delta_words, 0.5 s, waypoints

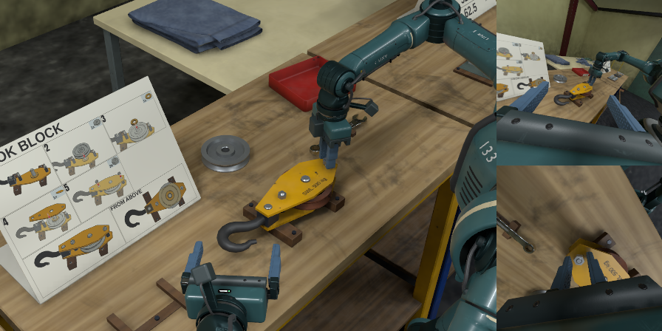R 177 908 1143, -1 100 0, 29 1 -96, 28. L -19 735 693, 13 7 99, 99 -7 -12, 110. Base. Camera 996, 0 63 78, 100 0 0

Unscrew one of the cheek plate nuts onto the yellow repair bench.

R right 0 cw 65 L right 0 B500500500
